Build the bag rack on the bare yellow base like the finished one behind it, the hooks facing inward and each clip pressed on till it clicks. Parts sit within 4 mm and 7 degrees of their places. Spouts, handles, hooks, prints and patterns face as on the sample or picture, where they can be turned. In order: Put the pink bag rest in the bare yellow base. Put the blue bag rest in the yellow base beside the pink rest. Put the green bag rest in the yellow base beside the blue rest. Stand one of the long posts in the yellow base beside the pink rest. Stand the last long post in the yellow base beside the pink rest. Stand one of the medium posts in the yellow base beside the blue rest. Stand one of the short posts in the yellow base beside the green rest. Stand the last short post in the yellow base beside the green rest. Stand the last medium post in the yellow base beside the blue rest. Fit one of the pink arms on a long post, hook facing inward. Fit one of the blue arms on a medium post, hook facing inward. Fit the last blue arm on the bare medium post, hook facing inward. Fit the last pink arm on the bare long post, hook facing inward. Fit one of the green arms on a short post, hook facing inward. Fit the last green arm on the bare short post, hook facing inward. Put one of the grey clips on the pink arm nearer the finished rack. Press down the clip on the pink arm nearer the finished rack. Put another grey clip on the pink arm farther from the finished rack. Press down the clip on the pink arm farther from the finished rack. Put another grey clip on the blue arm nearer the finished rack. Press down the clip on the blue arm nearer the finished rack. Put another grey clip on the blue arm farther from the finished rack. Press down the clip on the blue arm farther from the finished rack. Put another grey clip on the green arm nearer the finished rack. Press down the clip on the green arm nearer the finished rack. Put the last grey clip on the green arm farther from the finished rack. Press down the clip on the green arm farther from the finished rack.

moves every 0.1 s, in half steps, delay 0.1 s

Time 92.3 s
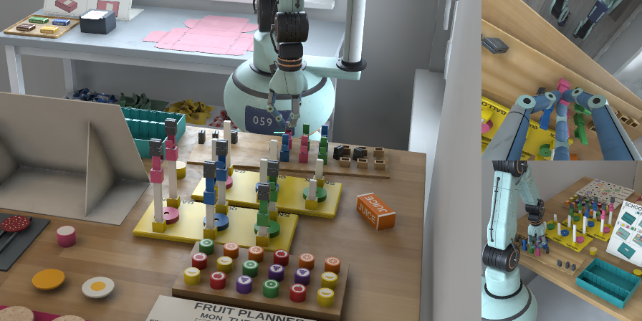C528 R530697679500600500599500488004t500491646i509505645m490505646e525560724

R500484500i488494493
R500466500
R499452496500504500500
R495444491500512500500
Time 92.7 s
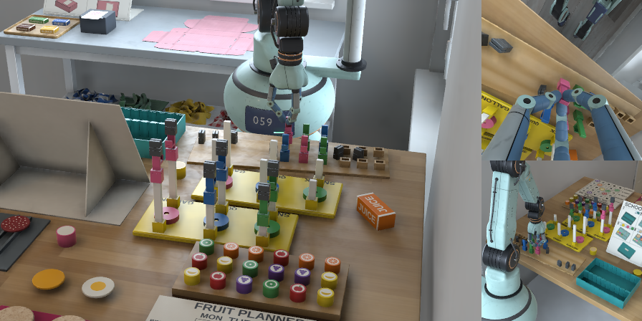C528 R530692679500600500599500488004t500491646i509505645m490505646e525558727

R487444481500524500500
R482448472500538500500
R477456464500554500500
R473462458500568500500
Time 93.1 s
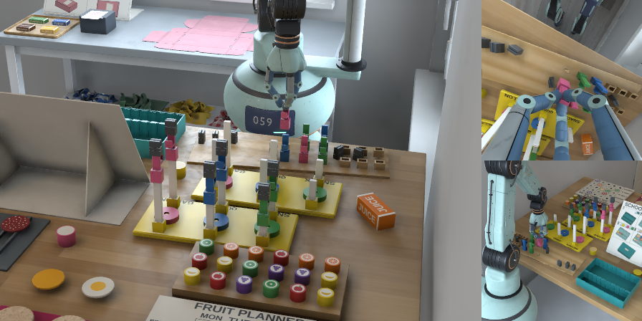C528 R527680674500600499594500466004t500491646i509505645m490505646e524556736

R470466455500578500500
R471470453500582500500
R471476453500580500500
R469476452500584500500
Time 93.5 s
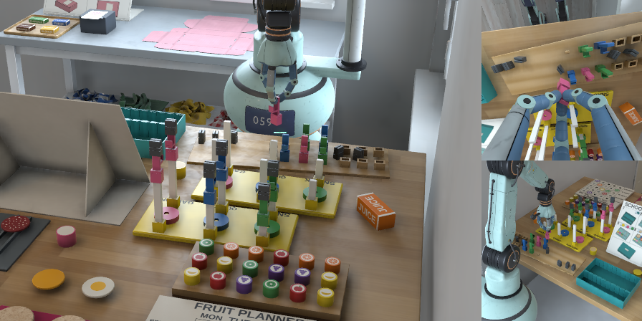C528 R521673664500600500560500420004t500491646i509505645m490505646e523557734

R469476452498584501500
R469476452498584501500
R469478452498582501500i487495493m513494492
R469478452498582501500
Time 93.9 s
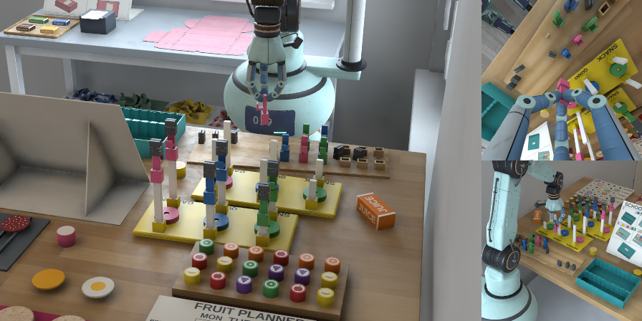C528 R513667652499600499492499400004t500491646i509505645m490505646e521559726

R469476452500582500500
R469476452500584500500
R469478452499586503500
R469478452499584503500
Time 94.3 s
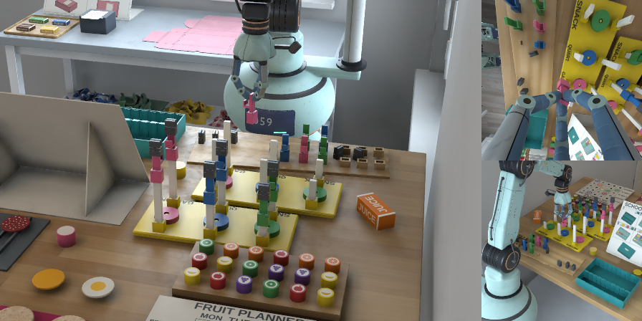C528 R507663643499600500442499419004t500491646i509505645m490506646e520561721

R469476452498584501500
R469476452500582500500
R469476452500582500500
R470478449501580502500
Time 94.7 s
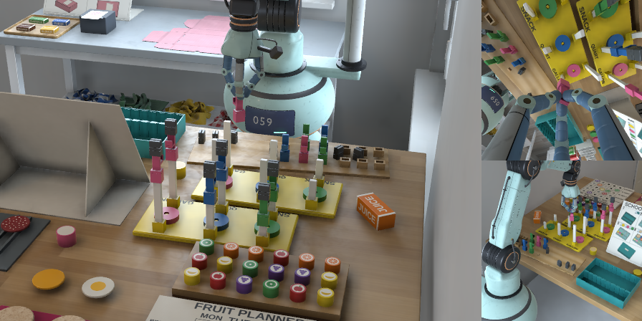C528 R500658632498600501405499469004t500491646i509505645m490506646e517565713

R469480452501568502500
R469482452498556501500
R468486450498540501500
R469494452500524500500
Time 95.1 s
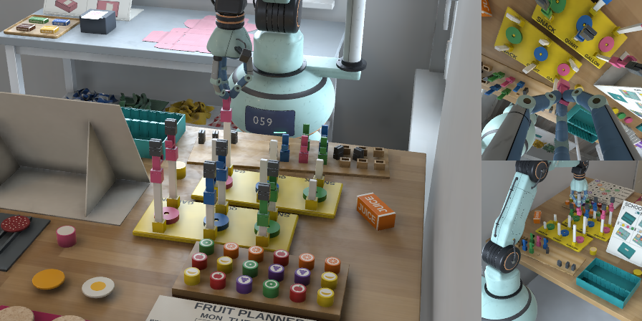C528 R494653621498600502402498517004t500491646i509505645m490506646e514572704

R475508464500512500500
R483518476
R494512489
Rm514495492
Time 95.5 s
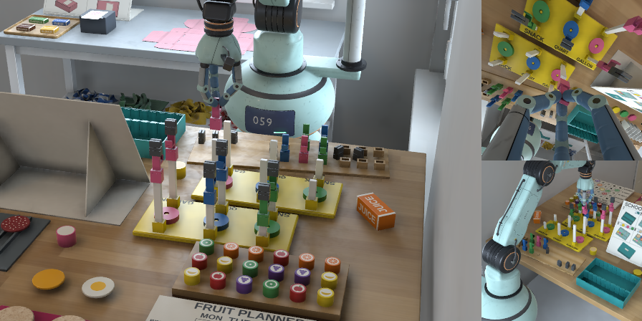C528 R489655614499600503403498525004t500491646i509505645m490506646e511579696

R500500500
hold
hold
hold
R502510499498502501500
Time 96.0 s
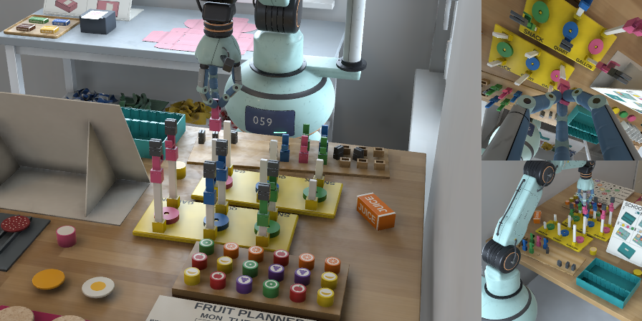C528 R489655614498600502403498525004t500491646i509505645m491506646e511579696

R502520499498504501500
R500522500500504500500
R500522500
R500518500
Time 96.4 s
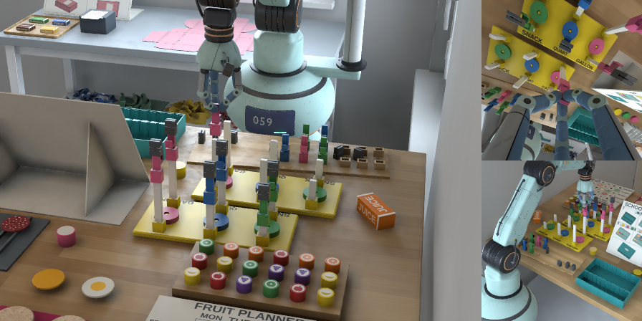C528 R489659614498600502404498527004t500491646i509505645m491506646e511579696

R500512500
R500508500
R500506500
R500504500
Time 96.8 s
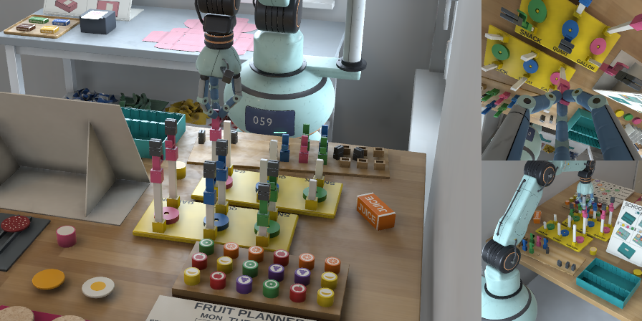C528 R489662614498600501404498527004t500491646i509505645m491506646e511580695

hold
hold
R500510500t500508496i486496493
R500518500
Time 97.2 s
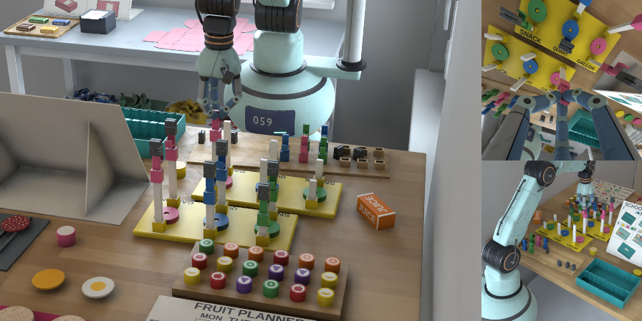C528 R489662614498600501404498527004t500491645i509505645m491506646e511580695

R500522500
R500522500
R500522500
R499520498
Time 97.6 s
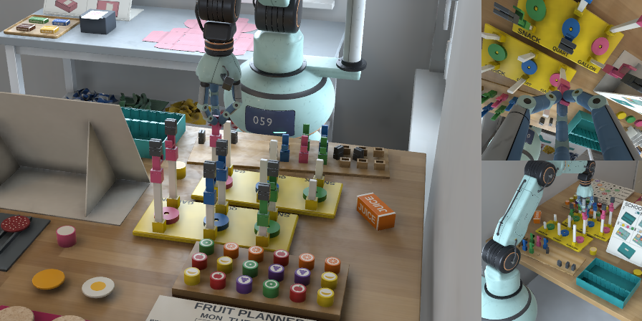C528 R489666614498600501404498527004t500492645i509506645m491506646e510580695

hold
R500508500
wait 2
R500504500t500505497i490497495m510496495
R500500500t500502499i496499498m504499498
Rt500499500i501500500m499500500
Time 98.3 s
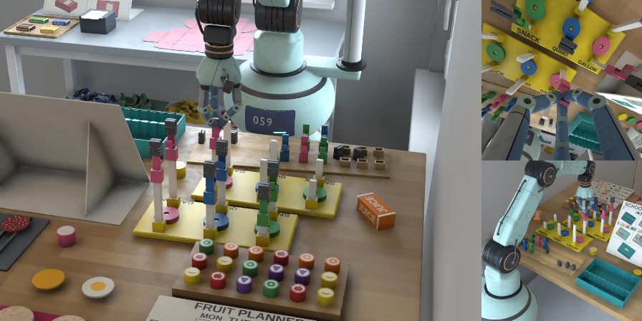C528 R489667614498600502404498527005t500491645i510506645m490507646e510581694

Rt500497500i503502500m498501500
Rt500495500i504502500m496502500
Rt500487500i509506500m491505500
Rt500489501i508505501
Ri505503501m495503501
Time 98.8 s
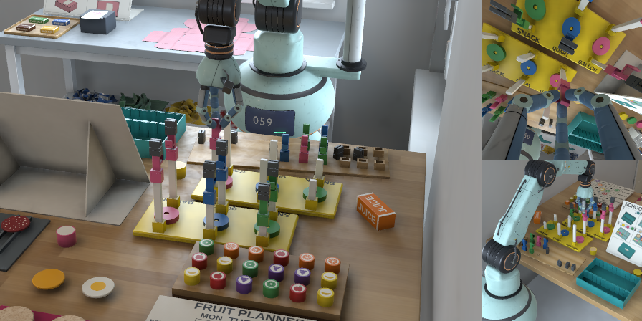C528 R489667614498600502404498527015t500486645i514508645m486508646e510581694

R499496498
R500482500m500500501
R501466502
R510450509
